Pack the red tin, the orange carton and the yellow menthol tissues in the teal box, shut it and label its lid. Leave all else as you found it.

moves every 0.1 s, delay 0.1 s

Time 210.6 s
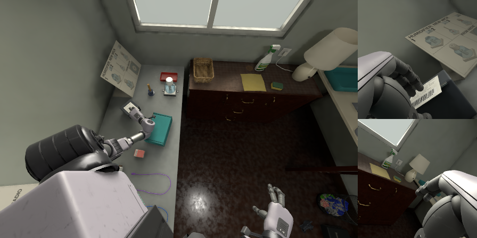C566 R592651222527590535555456571096t515488623i526605624m505607626r489540566l473537560e510647136 L410719358449574543557567452034t515478624i523429625m505429625r489460566l473463560e417650270

Lt500496500i500505500m500505500
Lt500496500i500505500m500505500
Lt500495500i500505500m500505500
Lt500495500i500505500m500505500
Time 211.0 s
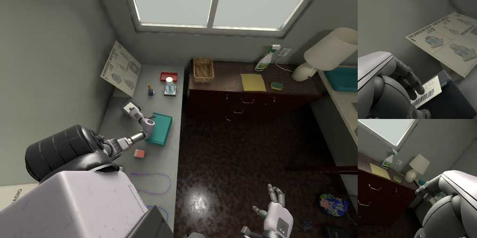C566 R592651222527590535555456571096t515488623i526605624m505607626r489540566l473537560e510647136 L410719358449574543557567452022t515473625i522435625m505435625r489460566l473463560e417650270

Lt500495500i500505500m500505500
Lt500495500i499505500m500505500
Lt500495500i499505500m500505500
L500500500t500495500i499506500m500500499
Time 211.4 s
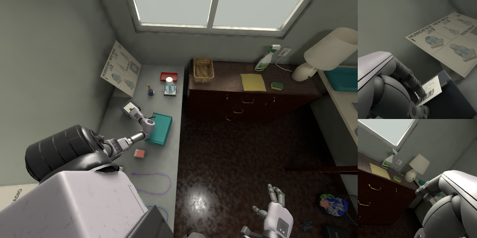C566 R592651222527590535555456571096t515488623i526605624m505607626r489540566l473537560e510647136 L410719358449574543557567452011t515467625i521441626m505440626r489460566l473463560e417650270

Lt500493499i499506499m500500499
Lt500494498i500503499m500503499
Lt501491497i500504498m500505499r500500498l500500498
Li500505498r500500497
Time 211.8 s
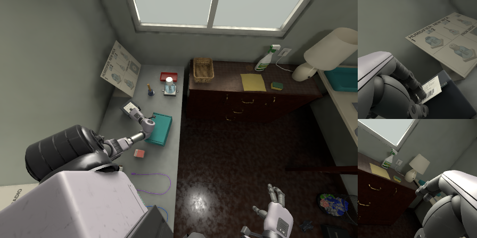C566 R592651222527590535555456571096t515488623i526605624m505607626r489540566l473537560e510647136 L410718358449574544557567452008t515465625i521443626m505441625r489460566l473463560e417650270

Ll500500497
Li500504499r500499498
Lr500499498l500499498
L499500500
L500491499t501493498i500504498
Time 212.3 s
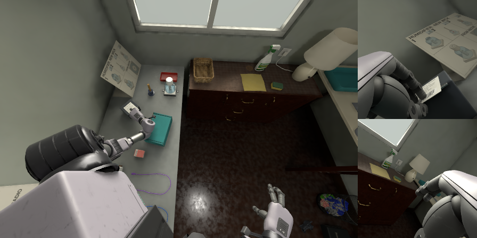C566 R592652222527590535555456571096t515488623i526605624m505607626r489540566l473537560e510647136 L410718358449574544556567452006t515464624i521444626m505442625r489459562l473462556e417650270

L501480499t501492498i500505498m500505498r500500499l500500499
R500500500 L502473499t500494498i500506498m500504499r500499498
L503472498t500495498m500504499l500499498
L502469498t500494498i500505498m500504499r500499498
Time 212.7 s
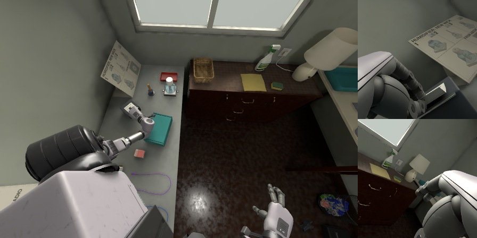C566 R592651222527590535555456571096t515488623i526605624m505607626r489540566l473537560e510647136 L410711358449574543557567452000t515458623i521446624m505446624r488459561l473462555e412648268

L502465498t501492497i500506498m500504498r500500498
L502464498t501491497m500504498r500500498l500500499
L504464498t501490497i499506498
L507470494501503501500t501489496i499507497m500505498r500499499l500499498
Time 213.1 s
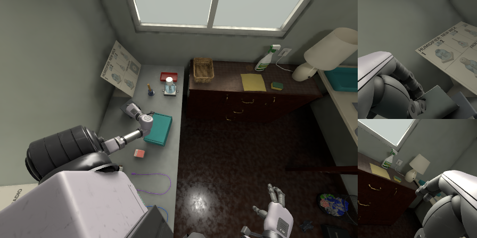C566 R592651222527590535555456571096t515488623i526605624m505607626r489540566l473537560e510647136 L412697357449575543557567452000t515458623i521447625m505447624r488458558l472461553e403645266

L512478490502508501500t501489496i499508497r500499499
L518489483503513501500t501489496m500506497r500499499
L523497480503516501500r500500499
L525501478504517501500
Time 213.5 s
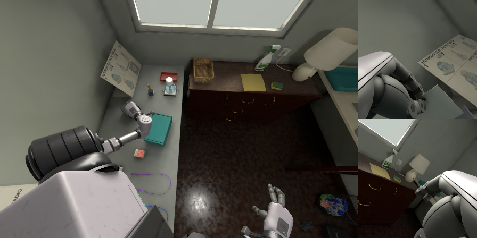C566 R592652222527590535555456571096t515488623i526605624m505607626r489540566l473537560e510647136 L417688353454573550551568448000t515458623i521447625m505447624r488457557l472460551e398642261

L526502478504518501500t501488496
L525502478504518501500
L525502478504518501500
L525502478504519501500
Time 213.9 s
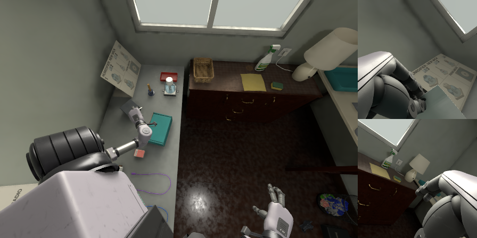C566 R592651222527590535555456571096t515488623i526605624m505607626r489540566l473537560e510647136 L428688344466569564536572441000t515458623i521447625m505447624r488457556l472460551e397641250

L525503479504519501500
L526502478503519501500
L525502479503519501500
L525502479503519500500
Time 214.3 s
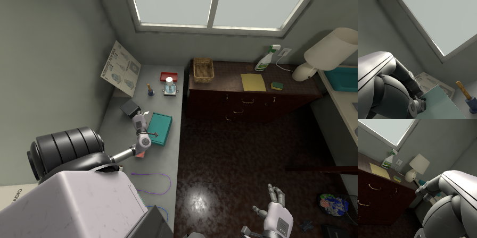C566 R592651222527590535555456571096t515488623i526605624m505607626r489540566l473537560e510647136 L439688336482565574518576438000t515458623i521447625m505447624r488457556l472460551e395639241

L525503479504519500500
L525502479504519500500
L525502479503519501500
L525502479503519501500
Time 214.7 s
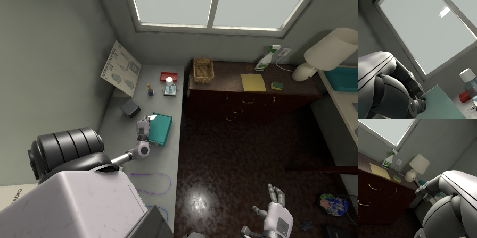C566 R592651222527590535555456571096t515488623i526605624m505607626r489540566l473537560e510647136 L450688328501560580502580440000t515458623i521447625m505447624r488457556l472460551e393636237

L523502481503518501500
L514503488502512501500
L506502495
hold
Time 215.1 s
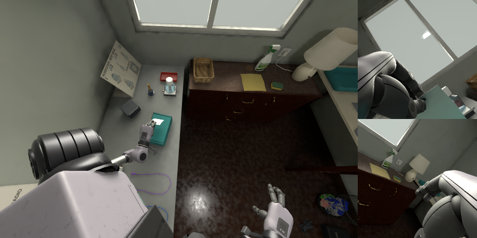C566 R592652222527590535555456571096t515488623i526605624m505607626r489540566l473537560e510647136 L459688320518557580487582444000t515458623i521447625m505447624r488457556l472460551e391634236

hold
L499513501
L498525500
L499529498500501500500
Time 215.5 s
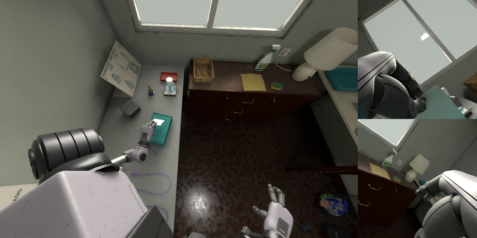C566 R592652222527590535555456571096t515488623i526605624m505607626r489540566l473537560e510647136 L460690320519557580486582444000t515458623i521447625m505447624r488457556l472460551e391635236

L499525494
L497522491
L497521488
L497520488
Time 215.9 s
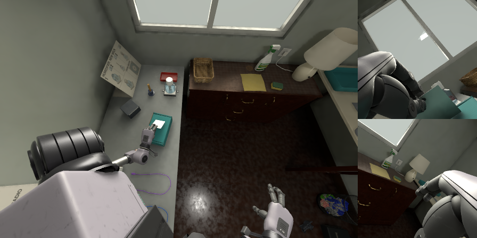C566 R592652222527590535555456571096t515488623i526605624m505607626r489540566l473537560e510647136 L459701318520557580486582445000t515458623i521447625m505447624r488457556l472460551e396639237

L497520489t500489496m500507497
L498520491
L498518493
L499511496
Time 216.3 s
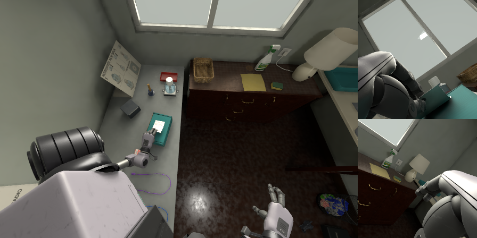C566 R592651222527590535555456571096t515488623i526605624m505607626r489540566l473537560e510647136 L458709313520557580486582445000t515458623i521447625m505448624r488457556l472460551e400641237

hold
hold
hold
L500499501492499502500
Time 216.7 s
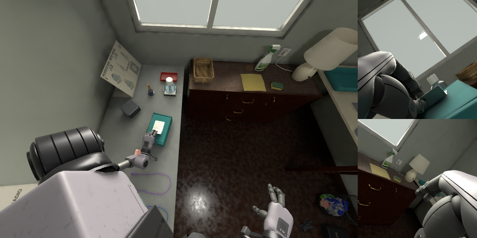C566 R592651222527590535555456571096t515488623i526605624m505607626r489540566l473537560e510647136 L458712313520557580486582445000t515458623i521447625m505448624r488457556l472460551e402642237

L500498503485499504500t500492497i500506498m500505497
L500497503481500505500t500497499i500502499m500502499
L500498503481500505500t500501500i500499500m500499500
L500498503481500504500
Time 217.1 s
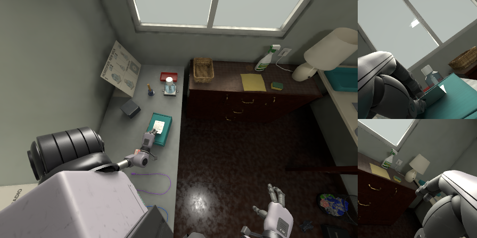C566 R592651222527590535555456571096t515488623i526605624m505607626r489540566l473537560e510647136 L458712313516571569483571431000t515459623i521447625m505447624r488457556l472460551e397639235

L501498504481500504500t500501500i500499500m500499500
L502497506481500505500t500501500i500499500m500499500
L502497506482500505500t500503500i500497500m500497500
L502498507482500505500t500508500i501492500m500493500r500501503l500501502
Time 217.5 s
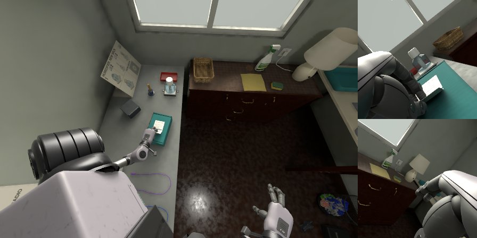C566 R592652222527590535555456571096t515488623i526605624m505607626r489540566l473537560e510647136 L458712314511588547479548415000t515461624i521445625m505446624r488457556l472460551e393635233

L502499507482500505500t500513500i501490500m500490501r500502506l501502505
L502500508482499505500t500512500r500502506l501502506
L501501507482499505500t500510500r500501505
L501502506481500506500r500501504l500500503
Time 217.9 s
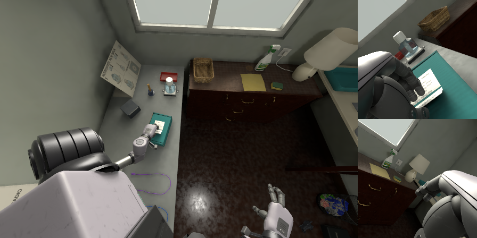C566 R592651222527590535555456571096t515488623i526605624m505607626r489540566l473537560e510647136 L458712316506597522477523405021t515472624i522436625m505436625r489459562l473462556e396637232

L501502504481500506500m500499500l500500502
L502503504480500506500t500501501
L501503503482500505500t500503501i500496501m500496500r500500501
L501501501488500504500i500496500
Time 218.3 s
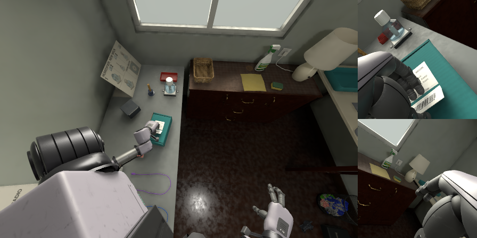C566 R592652222527590535555456571096t515488623i526605624m505607626r489540566l473537560e510647136 L459713317499600495476495403028t515478624i522435625m505435625r489460565l473462559e398641239

L500500498i500496500m500496500
L499500496t501503500i500495500m500496500
L498500496500500500500
L498500497t500503500i501493500m500496500
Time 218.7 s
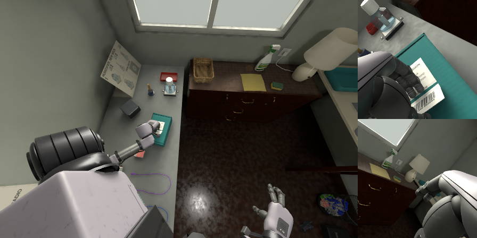C566 R592651222527590535555456571096t515488623i526605624m505607626r489540566l473537560e510647136 L459713316496599485477484404034t515479625i523430625m505430625r489460566l473462559e399642243

L499500497t500499500m500498500
L499500497t500502500i501492500m500495500
L499500497t499500500i500495501m500498500
L499500497t500504500i501493500m500495500
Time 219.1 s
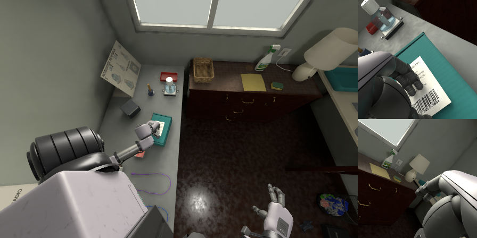C566 R592652222527590535555456571096t515488623i526605624m505607626r489540566l473537560e510647136 L458713315496599485476484404042t515481625i523424625m505426625r489460566l473462559e398641242

L499500497501500500500i501493500
L501498502505500499500t500503500
L502496509510500497500
L505497518511500497500i500503500
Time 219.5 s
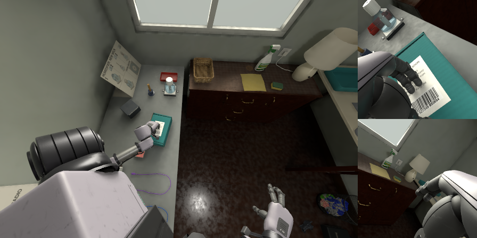C566 R592652222527590535555456571096t515488623i526605624m505607626r489540566l473537560e510647136 L458712315497599488476487404051t515485625i524416625m505421625r489460566l473462559e398641240

L506501523509500498500i500504500
L506505521506500498500i500504500
L503508512504500499500t500502500i500500501m500498500
L501506504t500506500i500495500m500494500
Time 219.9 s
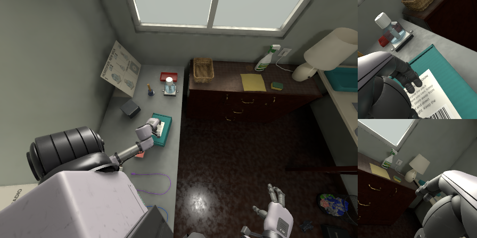C566 R592651222527590535555456571096t515488623i526605624m505607626r489540566l473537560e510647136 L460712323500600500476500403051t515486625i524420625m505421625r489460566l473462559e399642243

L501503501t500509500i501492500m500491500
Lt501513500i501490500m500490500
Lt501517499i501490500m500490500
Lt501518499i501492500m500491500
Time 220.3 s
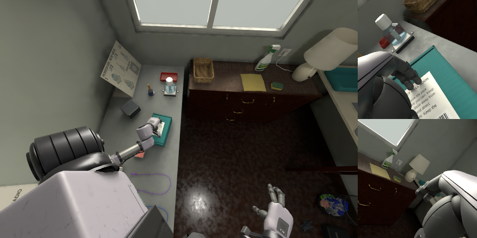C566 R592652222527590535555456571096t515488623i526605624m505607626r489540566l473537560e510647136 L461714325500600502476502403066t515493625i524411626m505411625r489460566l473462559e400643243

Lt500513498
Li500498500
Lt500501500
Lt500491502i500503500m500502500r500500499
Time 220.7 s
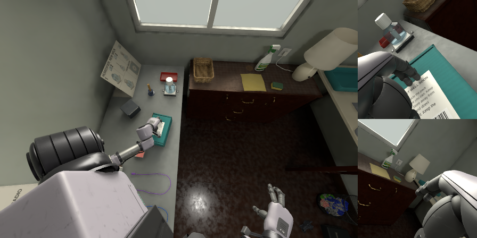C566 R592652222527590535555456571096t515488623i526605624m505607626r489540566l473537560e510647136 L460714324500600502476502403092t515511623i525403626m505403625r489460566l473462559e400643243

Lt500493501i500499500m500499500r500499500
Lt500494501i500499500
Lt500497500m500499500r500500501
L500498501
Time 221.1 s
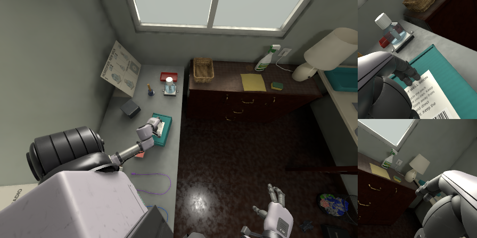C566 R592651222527590535555456571096t515488623i526605624m505607626r489540566l473537560e510647136 L460714324500600502476502403087t515505624i525403626m505403625r489460566l473462559e400643243

L500487501t500497500
L502474501t500499500
L510465502501503499500t500501500
L519461503503506498500
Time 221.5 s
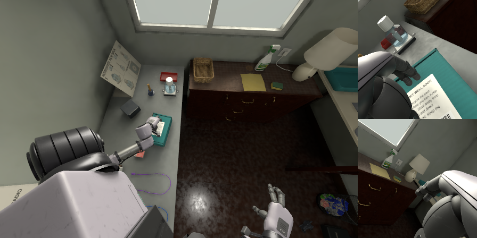C566 R592651222527590535555456571096t515488623i526605624m505607626r489540566l473537560e510647136 L461709324500600502476502403085t515502624i525403626m505403625r489460567l473462559e398642244

L525457505504508497500
L526458505503509497500
L528456506503509497500
L528456505504509497500
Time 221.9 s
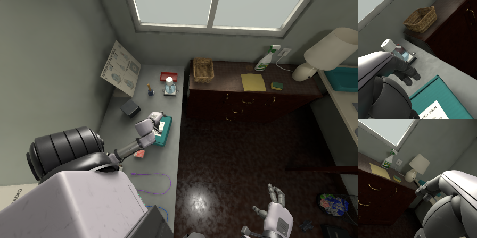C566 R592651222527590535555456571096t515488623i526605624m505607626r489540566l473537560e510647136 L470692326504600506467507406086t515504624i525403626m505403625r489460567l473462559e399642245

L528457505504509497500
L525460505503509497500
L516475503502505498500
L505491501
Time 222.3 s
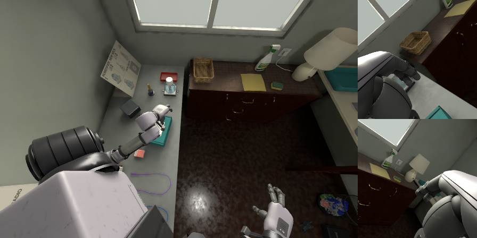C566 R592651222527590535555456571096t515488623i526605624m505607626r489540566l473537560e510647136 L481674329509599511455514412086t515504624i525403626m505403625r489460567l473462559e406646249

hold
hold
L500500500
hold
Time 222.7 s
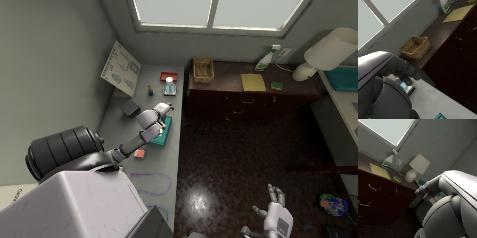C566 R592651222527590535555456571096t515488623i526605624m505607626r489540566l473537560e510647136 L483672329510599511454515412086t515504624i525403626m505403625r489460567l473462559e407647250

L492499505500498500500t500504500i500497500m500497500
L478497514500495500500t500507499i501493499m500493500
L467495520500492500500t500507499i501493499m500492500
L464494522500490500500
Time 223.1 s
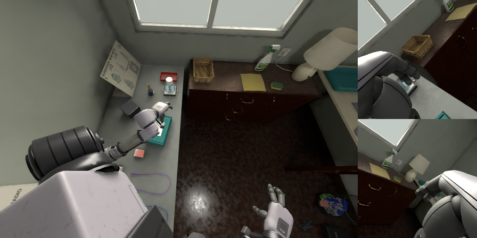C566 R592651222527590535555456571096t515488623i526605624m505607626r489540566l473537560e510647136 L479671331510599512457515411094t515508624i525399625m505399626r489460567l473462559e399643255

L468495519500491500500
L476496515500493500500
L480497512500495500500
L481497512500495500500
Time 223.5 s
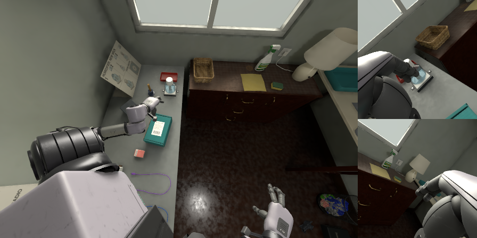C566 R592652222526590535555456571096t515488623i526605624m505607626r489540566l473537560e511647136 L466669339508599513468515406096t515512623i526395624m505394625r489460567l473462559e378622277

L486498509500496500500
hold
L501501499
hold
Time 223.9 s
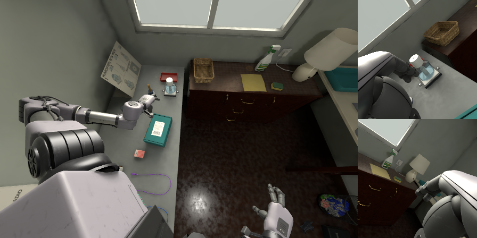C566 R592652222527590535555456571096t515488623i526605624m505607626r489540566l473537560e510647136 L460668342508599513473515405096t515512623i526395624m505394625r489460567l473462559e373599297

hold
hold
hold
hold
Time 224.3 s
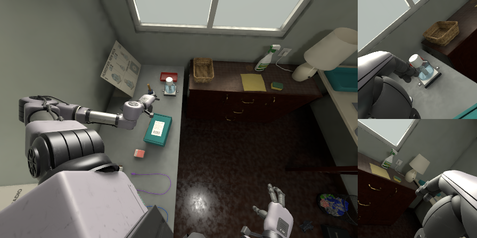C566 R592651222527590535555456571096t515488623i526605624m505607626r489540566l473537560e510647136 L460668342508599513473515405096t515512623i526395624m505394625r489460567l473462559e373599297

hold
hold
hold
hold
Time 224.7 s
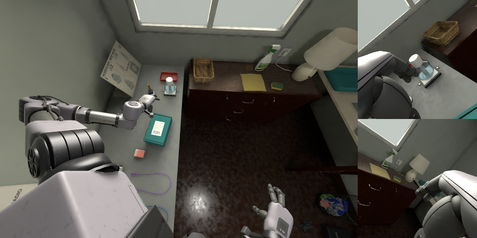C566 R592651222527590535555456571096t515488623i526605624m505607626r489540566l473537560e510647136 L460668342508599513473515405096t515512623i526395624m505394625r489460567l473462559e373599297

hold
hold
hold
hold
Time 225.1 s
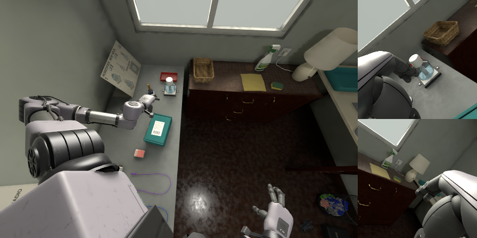C566 R592651222527590535555456571096t515488623i526605624m505607626r489540566l473537560e510647136 L460668342508599513473515405096t515512623i526395624m505394625r489460567l473462559e373599297

done
